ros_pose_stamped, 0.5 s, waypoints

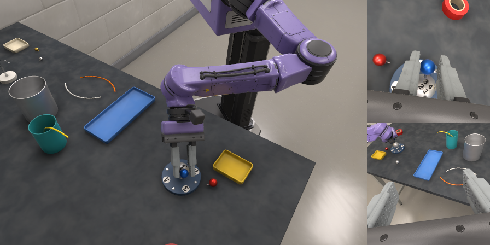R 373 -30 366, 37 82 -44, 91 -41 2, 94. L 404 641 70, 18 70 -69, 98 -13 12, 27. Camera 506 974 636, -20 -64 -75, -95 30 -1
right_pose: {position: {x: 0.3726, y: -0.0301, z: 0.3656}, orientation: {x: -0.709, y: -0.467, z: -0.448, w: 0.280}}
right_gripper: {position: 0.0940}
left_pose: {position: {x: 0.4036, y: 0.6411, z: 0.0704}, orientation: {x: -0.676, y: -0.624, z: -0.330, w: 0.212}}
left_gripper: {position: 0.0272}

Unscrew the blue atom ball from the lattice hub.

right_pose: {position: {x: 0.3724, y: -0.0298, z: 0.3656}, orientation: {x: -0.709, y: -0.467, z: -0.448, w: 0.280}}
left_pose: {position: {x: 0.3982, y: 0.6433, z: 0.0680}, orientation: {x: -0.677, y: -0.625, z: -0.326, w: 0.211}}
